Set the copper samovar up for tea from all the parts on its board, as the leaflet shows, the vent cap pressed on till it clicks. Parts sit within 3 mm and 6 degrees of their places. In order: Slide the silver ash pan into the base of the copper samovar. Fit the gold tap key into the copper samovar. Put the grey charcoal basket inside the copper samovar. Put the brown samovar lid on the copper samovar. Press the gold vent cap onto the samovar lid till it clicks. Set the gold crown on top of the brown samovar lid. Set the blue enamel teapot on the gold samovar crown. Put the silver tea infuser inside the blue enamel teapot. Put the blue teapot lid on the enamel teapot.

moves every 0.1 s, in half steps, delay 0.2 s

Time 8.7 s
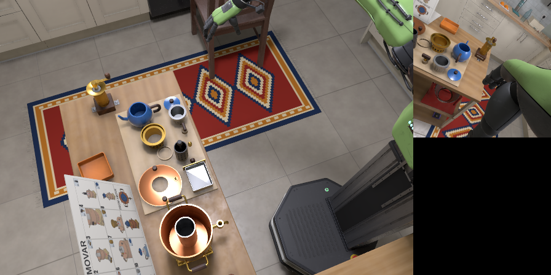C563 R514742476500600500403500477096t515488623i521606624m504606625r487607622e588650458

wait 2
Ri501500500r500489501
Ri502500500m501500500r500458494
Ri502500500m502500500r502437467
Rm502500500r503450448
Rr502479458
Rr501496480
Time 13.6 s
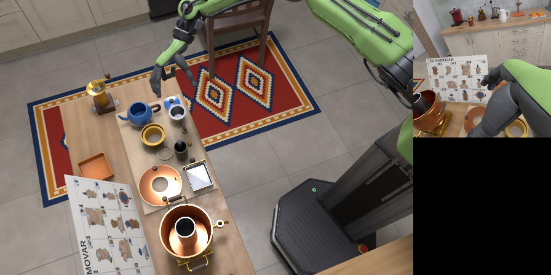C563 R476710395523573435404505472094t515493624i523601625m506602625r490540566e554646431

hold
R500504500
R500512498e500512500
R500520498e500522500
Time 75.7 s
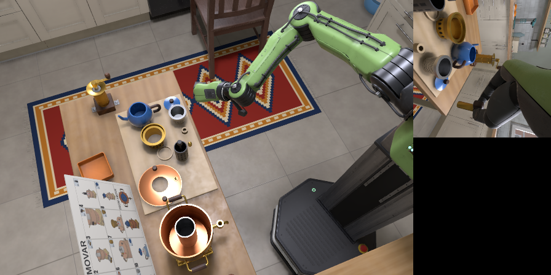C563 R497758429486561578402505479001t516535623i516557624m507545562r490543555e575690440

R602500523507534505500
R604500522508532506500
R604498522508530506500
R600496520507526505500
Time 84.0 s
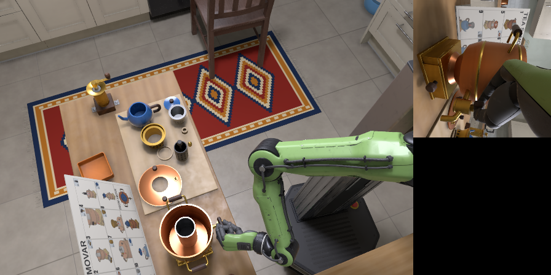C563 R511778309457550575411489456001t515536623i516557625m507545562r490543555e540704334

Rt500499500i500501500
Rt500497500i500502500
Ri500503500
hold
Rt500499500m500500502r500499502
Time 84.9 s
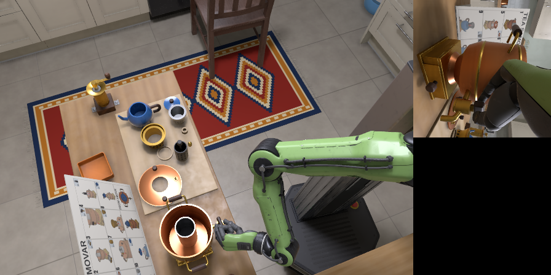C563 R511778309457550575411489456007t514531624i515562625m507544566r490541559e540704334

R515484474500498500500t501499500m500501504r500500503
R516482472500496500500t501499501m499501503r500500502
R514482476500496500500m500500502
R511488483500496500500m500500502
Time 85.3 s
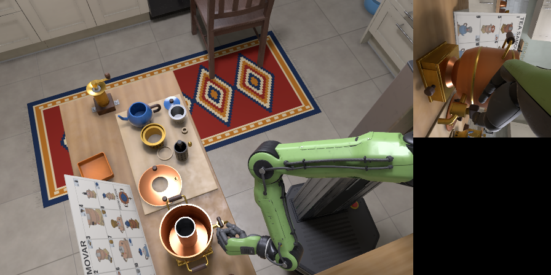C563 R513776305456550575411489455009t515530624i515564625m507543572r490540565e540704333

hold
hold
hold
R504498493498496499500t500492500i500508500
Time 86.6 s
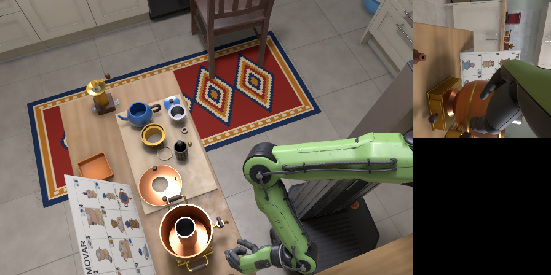C563 R520771289445561557426496433021t515522625i515572625m507543574r490540566e534695327

R527494473498482490500
R520494483499488493500
R511498492
hold
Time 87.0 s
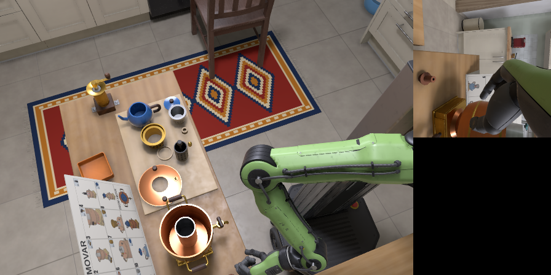C563 R526770280442568545439500421021t515522625i515572625m507543574r490540566e532690323

R500500500500500500500
hold
hold
B500500495
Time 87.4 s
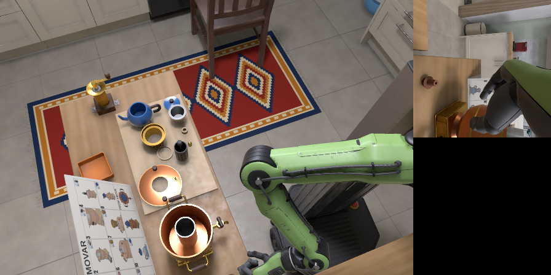C563 R528769279441568544441501419021t515522625i515572625m507543574r490540566e532689322

B500500486
B500500474
R499500502 B500500464
B500500455
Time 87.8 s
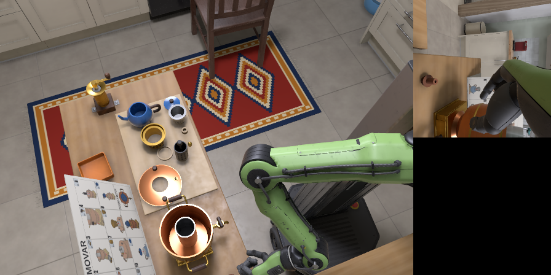C563 R527769281442568544440501420021t515522625i515572625m507543574r490540566e531689324

R499500502 B500500446
B500500438
R499500502 B500500431
B500500426
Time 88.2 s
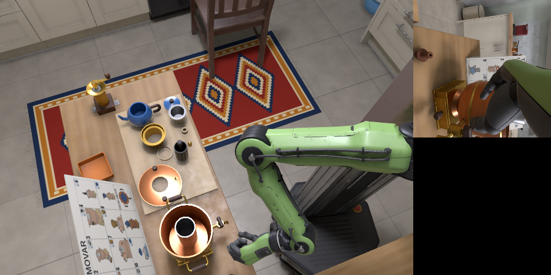C563 R520769297448568551430501428021t515522625i515572625m507543574r490540566e530689339

R501500502 B500500422
B500500418
B500500417
B500500416
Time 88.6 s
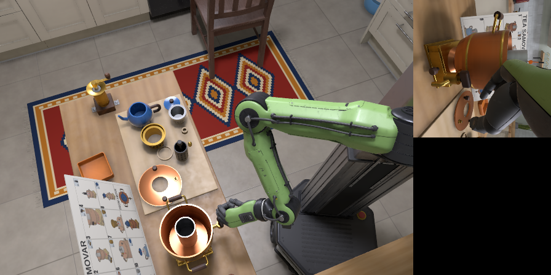C563 R513769326460568561417501445021t515522625i515572625m507543574r490540566e532689364

B500500416
B500500419
R500498500 B500500423
B500500428
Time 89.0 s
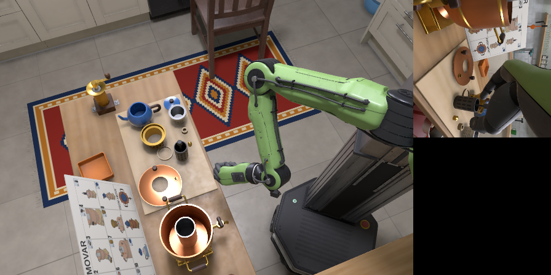C563 R513770359476568569406501466021t515522625i515572625m507543574r490540566e540689392

B500500435
B500500442
B500500450
B500500459
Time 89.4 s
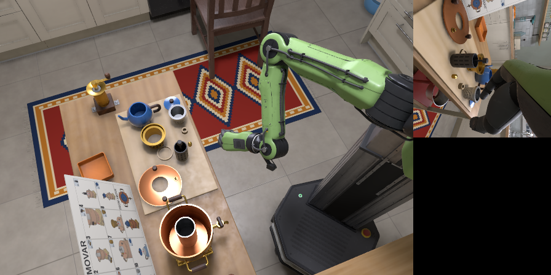C563 R520769388491568572401501487021t515522625i515572625m507543574r490540566e553689414

R499500498 B500500469
B500500479
R498500496 B500500490
R498498496
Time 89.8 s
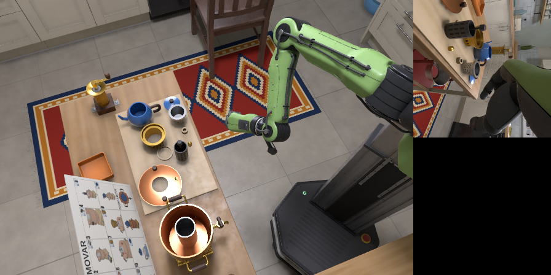C563 R526769403499568573400501498021t515522625i515572625m507543574r490540566e563689426

hold
hold
hold
R488508499495500503500
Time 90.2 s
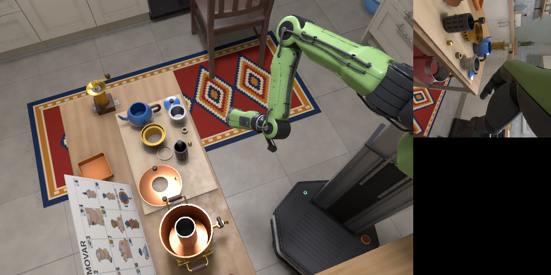C563 R527769406501568573400501501021t515522625i515572625m507543574r490540566e564689427

R471520497488498504500
R452532496480498506500
R438540494474498507500
R429544494469498510500
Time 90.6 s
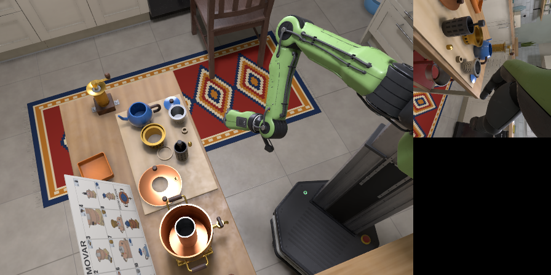C563 R523772405499572569400499500021t515522625i515572625m507543574r490540566e564689427

R427542494464498510500
R427536495463498508500
R429532494463498508500
R434524494463498506500
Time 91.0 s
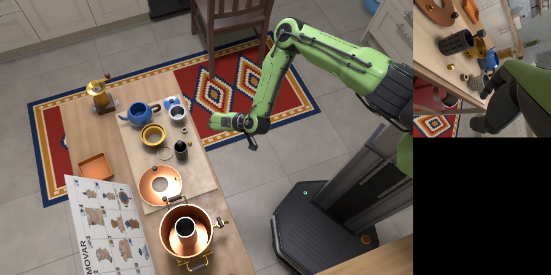C563 R508782403494586551400493500021t515521625i515572625m507543574r490540566e563690426

R439518496463500506500
R442512497462500504500
R445510495463500503500
R448506496463500503500
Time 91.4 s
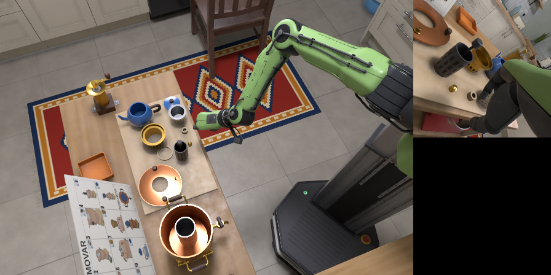C563 R495788402490596528401489503021t515521625i515572625m507543574r490540566e561690425

R453502493462500502500
R456496494464498501500
R461492495464498501500
R467490497463500499500
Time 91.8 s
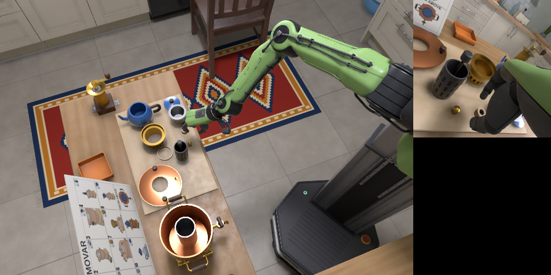C563 R485789400488599501401488505021t515521625i515572625m507543574r490540566e560691424

R470486500463500499500
R475482500463500499500
R478478500462498497500
R482474500464498496500
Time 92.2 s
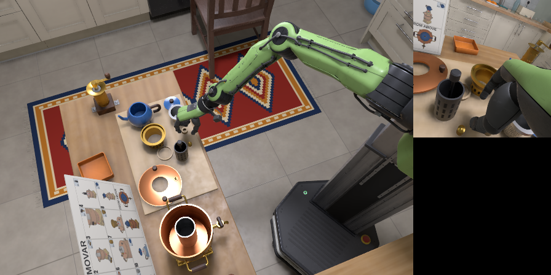C563 R478786399489596475401491508021t515521625i515572625m507543574r490540566e559692422

R486470503464496496500
R488464504464496496500
R494460505464494496500
R497456504464494496500
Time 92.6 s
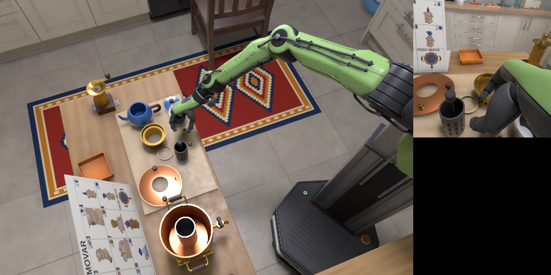C563 R475780398492587450400495507021t515521625i515572625m507543574r490540566e558693421

R503454505463494495500
R506450503464492496500
R510452502467492497500
R506472490472498499500
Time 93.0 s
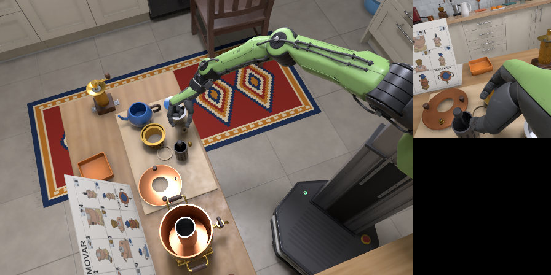C563 R475770399498571430400500504021t515521625i515572625m507543574r490540566e557695419

R501496477479504500500
R498518471489506501500
R499526473496508500500
R499520485
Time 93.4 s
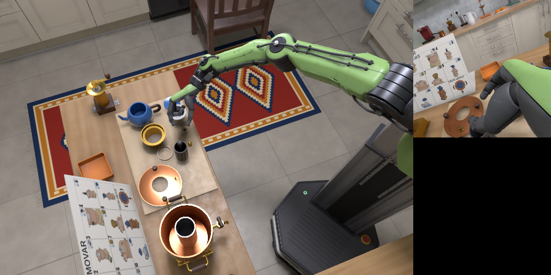C563 R475765396499558419400501502021t515521625i515572625m507543574r490540566e557699417

hold
R500500500
hold
hold
hold
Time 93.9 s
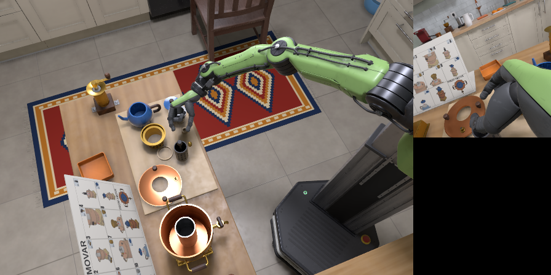C563 R475769393496557418400501506021t515521625i515572625m507543574r490540566e558702416

R499514489501504502500
R498528479501508502500
R498540471501512502500
R498544470503514501500
R497540472503514501500
R498530479500510500500
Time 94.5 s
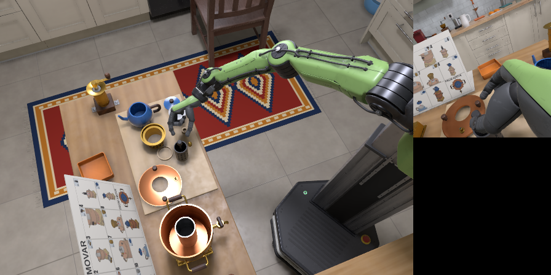C563 R475772390493557418400501509021t515521625i515572625m507543574r490540566e560705415

R501516488500506500500
hold
R500500500
Rt500505500i500497500
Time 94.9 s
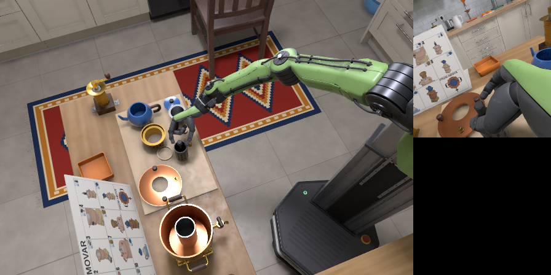C563 R474780385485557419402500518021t515521625i515572625m507543574r490540566e562710413

Rt500506500i500496500
Rt500506500i500496500
Rt500505500i500496500
Rt500505500i500496500
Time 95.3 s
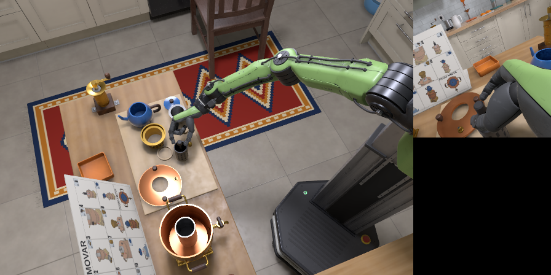C563 R474780385485558420402500518015t515526625i515569625m507543574r490540566e562710413

Rt500504500i500496500
Rt500505500i500496500
Rt500505500i500496500
Rt499505500i500495500
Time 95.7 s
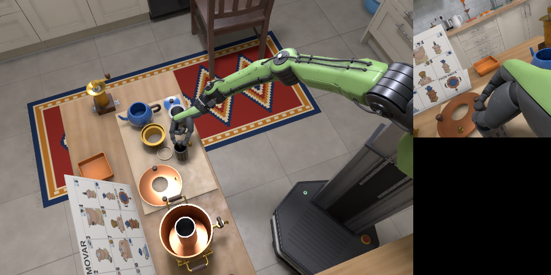C563 R474780385485558420402500518008t515531625i515565625m507543574r490540566e562710413

Rt500504499i500497499
Rt501511496i502490497m500500498r500500498
Rt502519493i503483494m500500497r500500497
Rt502521492i503480493m500500497r500500497
Ri503479492m500500497r500500497
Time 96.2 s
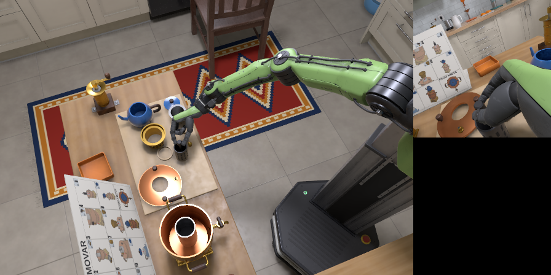C563 R474780385485558420402500518004t515534625i515563626m507543574r490540566e562710413

Rm500500497r500500497
Rm500500497r500500497
Rm500500497r500500497
hold
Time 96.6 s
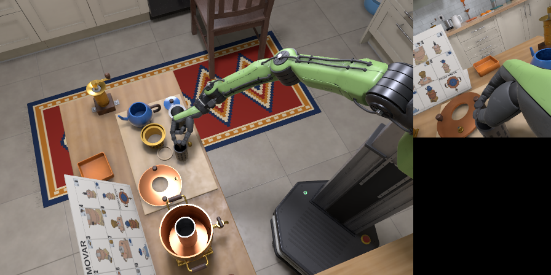C563 R474780385485558420402500518002t515535624i515562625m507544570r490540561e562710413

R500498500m500500497r500501498
R500488500500496500500
R500476500500492500500m500500497r500501498
R500468500500490500500
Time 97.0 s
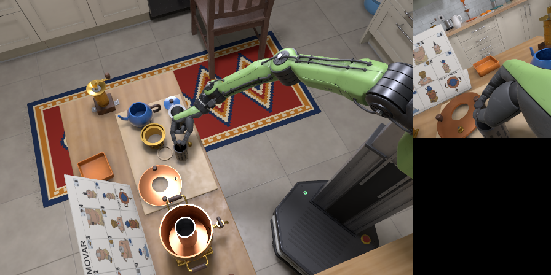C563 R474780385486558420402500518003t515535624i515562625m507544566r490541558e562710413

R500468500500490500500
R500480500m500501499r500502499
hold
hold
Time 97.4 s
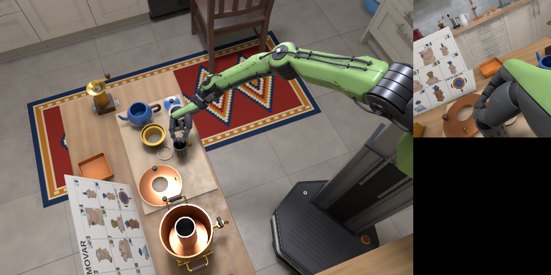C563 R474774385491558419401500511003t515535624i515562625m507544563r490542556e560706415

R492494484498502501500
R481490469498504501500
R468486447497510504500
R458480429497514504500
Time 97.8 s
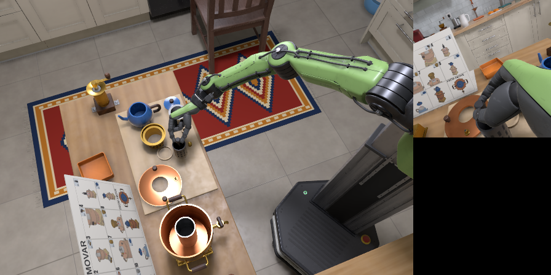C563 R473774383491557418401500512003t515535624i515562625m507545563r490543555e560705415

R453474416497518504500
R453470412497522504500
R456464408499524503500
R460458406499526503500
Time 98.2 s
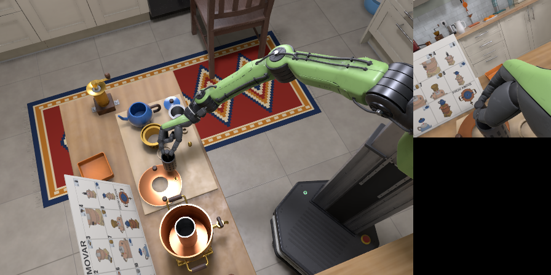C563 R464769368481555419402499522003t515535624i515562625m507545563r490543555e558706413

R466450409499528503500
R472444413501528502500
R482436414501528502500
R490432417501526502500
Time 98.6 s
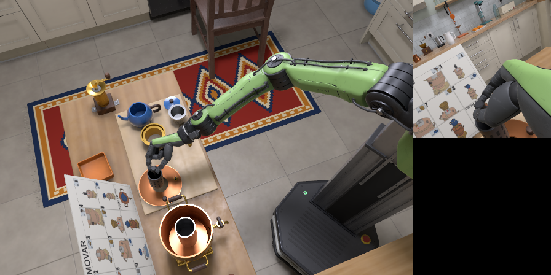C563 R456762352467554423407497538003t515535624i515562625m507545563r490543555e556709408

R499426421500524500500
R506420425500522500500
R516416428501518497500
R524416433501514497500
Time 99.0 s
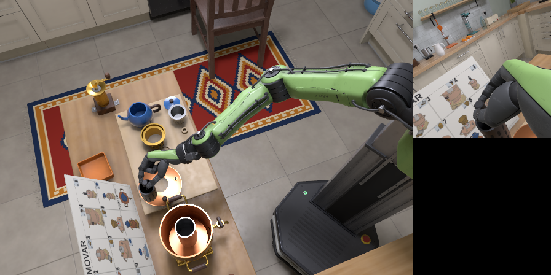C563 R453746333451554432417497556003t515535624i515562625m507545563r490543555e553714400

R533416438501510497500
R541418440500508496500
R550422440502504495500
R559426440503500494500
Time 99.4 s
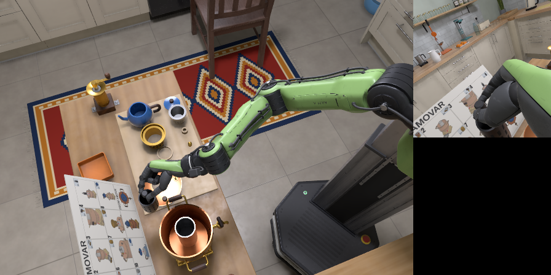C563 R458728319446556437423498564003t515535624i515562625m507545563r490543555e550718390

R569436441506494495500
R575448445506488495500t504520493
R576474451510484493500
R571500458512480493500
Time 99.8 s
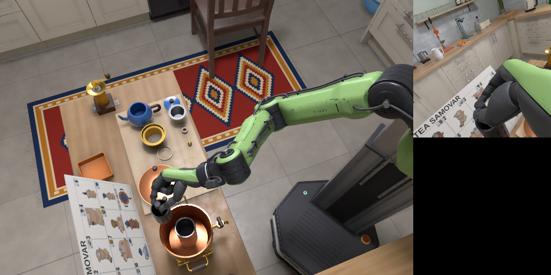C563 R471714307449560438422500563003t515535624i515562625m507545563r490543555e548721379

R544524472509484495500
R519534488504490498500
R504526495
hold
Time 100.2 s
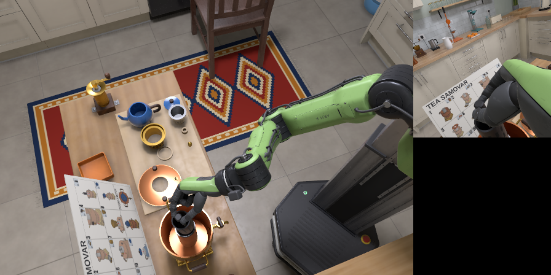C563 R483715300459566437416499554003t516535624i515562625m507545563r490543555e551726371

hold
R502498499
R502498499502500499500
R499502498
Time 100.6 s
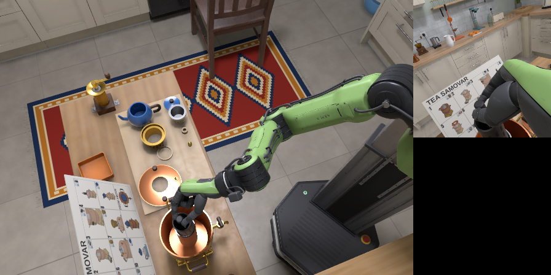C563 R483718300460566436415499553003t516535624i515562625m507545563r490543555e553727373

R498506496504498500500
R498506496506496499500
R497504495506496499500
R498506496
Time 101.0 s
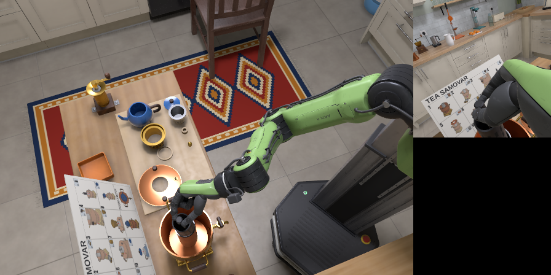C563 R483718300461568438415498552003t516535624i515562625m507545563r490543555e553727372

R499508498502498499500
R502508499
R501508497500498500500
R503506501496498502500
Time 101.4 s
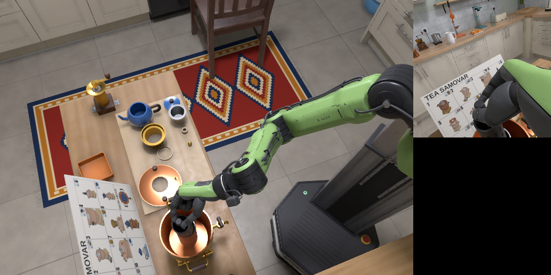C563 R482720299462569439414497550003t516535624i515562625m507545563r490543555e553728371

R505506506493500504500
R507504512491500505500
R507504512491500505500
R504502507493500504500
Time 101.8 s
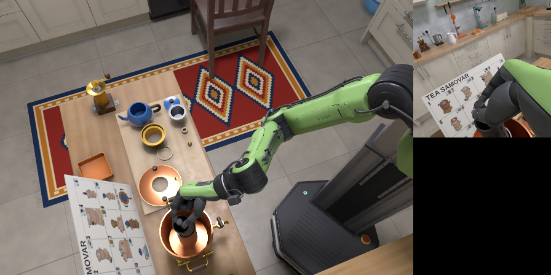C563 R483722299461567436413498550003t516535624i515562625m507545563r490543555e554728373

hold
R502500499
Rt502519492
hold
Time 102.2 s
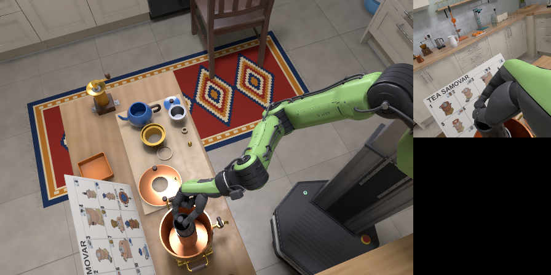C563 R483722301460563434414498550003t516535624i515562625m507545563r490543555e555728378

hold
hold
R502498499
hold
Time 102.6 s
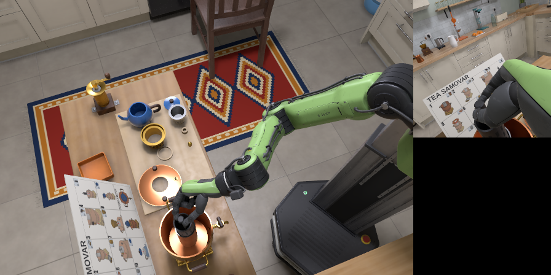C563 R483722301460563434414498550003t516535624i515562625m507545563r490543555e555728378

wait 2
R503504505496498502500
R506512511493496504500
R505530509495494503500
R502546504498492501500
R500556500500490500500
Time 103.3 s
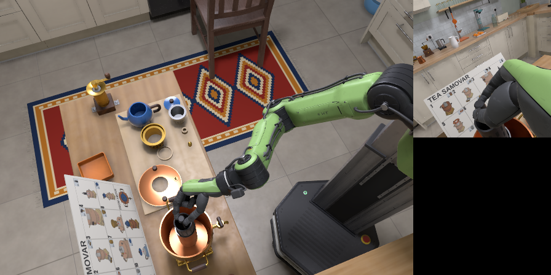C563 R484723302460561432413498549003t515535624i515562625m507545563r490543555e556727382

R500556500500488500500
R500554500500490500500
R501554502500490500500
R501552502500490500500
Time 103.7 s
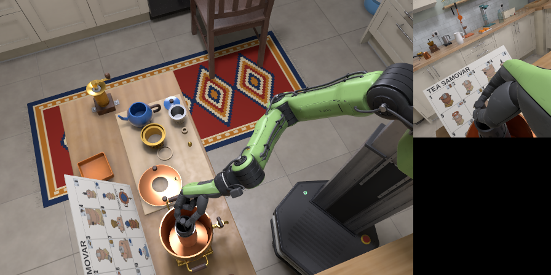C563 R484734302464560429410497543003t516535624i515562625m507545563r490543555e560728387

R500546500500492500500
R500534500500494500500
R502522499500496500500
R503512501
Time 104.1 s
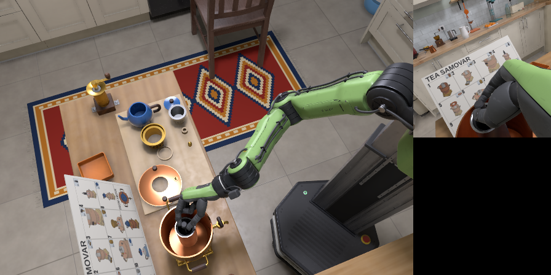C563 R484745302469560427407498537003t515535624i515562625m507545563r490543555e564730388

hold
hold
hold
Rt501514496i503484495
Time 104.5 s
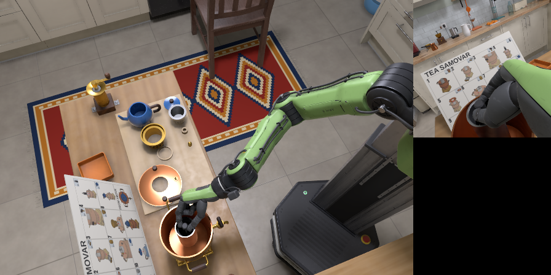C563 R484748302470560426407498535003t515535624i515562625m507545563r490543555e565730389

R500500500t500505499i501495499
Rt500499500i500501500
Rt500498500i499502500
Rt500497500i499503500
Rt500496500i500504500
Rt500493500i500504500m500499505r500498504
Rm500499504r500497506
Rm499500506r500497507
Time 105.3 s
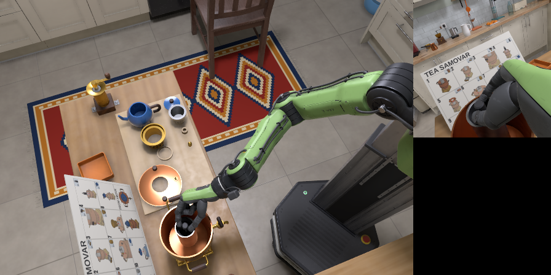C563 R484748302470560426407498536009t515531624i515566626m507545563r490543555e565730389

Rt500499500m499501504r500499506
Rm500501504r500500504
R502492504m500500502r500500503
R506482511500502500500m500500502
